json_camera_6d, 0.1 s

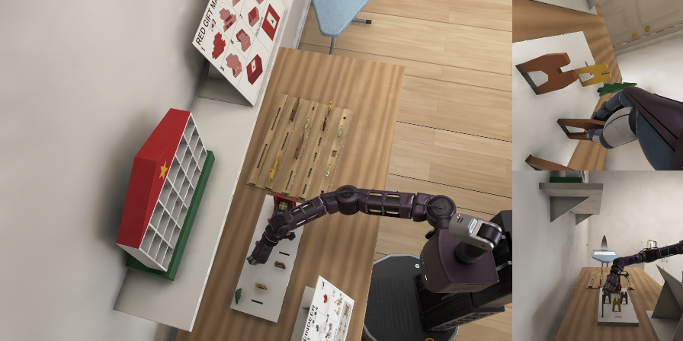R 3 337 1738, -38 28 88, -29 87 -40, 2, tips 12 32 105, 18 46 105, 3 46 105, -10 58 103, -23 59 92. Base. Camera 1794, -8 -42 -90
{"arm": {"position": [0.003, 0.337, 1.738], "rotation": [0.882, 0.402, 0.248, -0.286, 0.872, -0.397], "gripper": 0.002, "thumb": [0.012, 0.032, 0.105], "index": [0.018, 0.046, 0.105], "middle": [0.003, 0.046, 0.105], "ring": [-0.010, 0.058, 0.103], "little": [-0.023, 0.059, 0.092]}, "base": [0.000, 0.000, 0.000]}

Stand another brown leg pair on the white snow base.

{"arm": {"position": [0.003, 0.338, 1.741], "rotation": [0.881, 0.402, 0.248, -0.286, 0.872, -0.397], "gripper": 0.000, "thumb": [0.012, 0.044, 0.100], "index": [0.017, 0.041, 0.104], "middle": [0.003, 0.041, 0.103], "ring": [-0.010, 0.059, 0.103], "little": [-0.023, 0.060, 0.092]}, "base": [0.000, 0.000, 0.000]}
